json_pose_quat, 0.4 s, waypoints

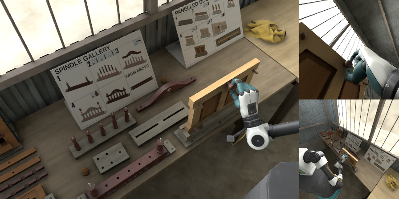R 245 -455 266, 51 -86 -6, 4 -4 100, 11, tips 15 28 107, 18 63 108, 7 45 63, -10 43 56, -22 42 51. Base. Camera 432 214 1051, 11 -57 -82, -98 -18 0
{"arm": {"position": [0.245, -0.455, 0.266], "rotation": [0.663, 0.699, 0.197, 0.179], "gripper": 0.011, "thumb": [0.015, 0.028, 0.107], "index": [0.018, 0.063, 0.108], "middle": [0.007, 0.045, 0.063], "ring": [-0.010, 0.043, 0.056], "little": [-0.022, 0.042, 0.051]}, "base": [0.000, 0.000, 0.000]}

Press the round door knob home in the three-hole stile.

{"arm": {"position": [0.240, -0.452, 0.265], "rotation": [0.673, 0.690, 0.193, 0.183], "gripper": 0.000, "thumb": [0.016, 0.032, 0.104], "index": [0.020, 0.049, 0.101]}, "base": [0.000, 0.000, -0.001]}
